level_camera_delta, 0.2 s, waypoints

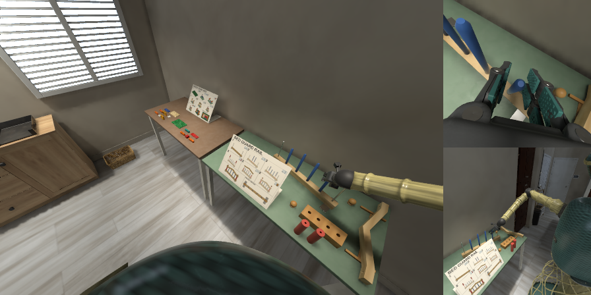R 623 717 506, 33 77 55, 85 0 -52, 32. Base. Camera 883, 0 68 73, 100 0 0

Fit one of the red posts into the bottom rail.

R499497498 B500500500
